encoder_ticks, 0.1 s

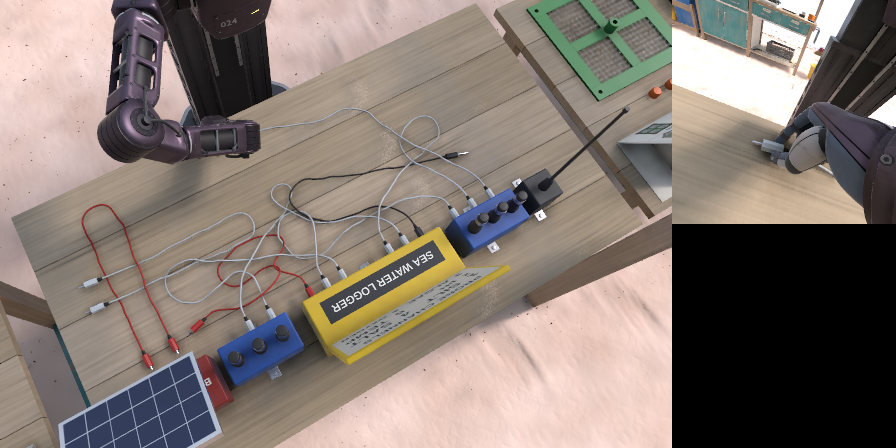R joints 100 31 -139 123 114 -69 -95, 250 -182 12, -4 -38 -93, -99 11 0, 2, tips 12 28 104, 16 49 105, 5 36 59, -8 33 53, -17 33 48. Torso joints 635. Base. Camera 884 -267 1231, -25 20 -95, 49 87 6
3186,2402,463,3447,3350,1260,972,2,12,28,104,16,49,105,5,36,59,-8,33,53,-17,33,48,635,0,0,2048

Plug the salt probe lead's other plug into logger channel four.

3196,2406,466,3455,3355,1255,973,0,14,37,101,15,39,102,5,36,56,-8,33,51,-17,33,46,635,0,0,2048
